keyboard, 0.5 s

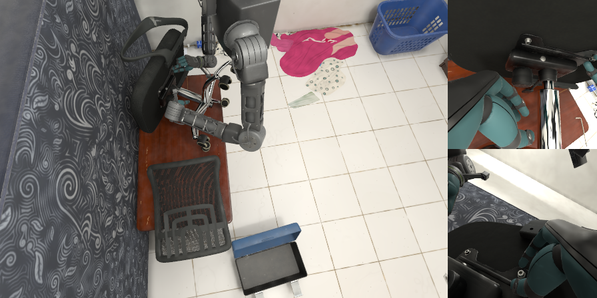R -249 1155 864, -92 11 -38, -1 -97 -25, 10, tips 15 29 124, 15 65 126, 6 43 72, -10 40 66. L -190 1173 676, 53 62 58, 82 -55 -17, 22, tips 15 -29 124, 21 -66 126, 4 -66 125, -12 -66 122. Base. Camera 1839, 1 94 34, 100 -1 0

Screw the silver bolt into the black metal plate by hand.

R> r2 s1 i40 e5 l15 x1 middle 0 0 2
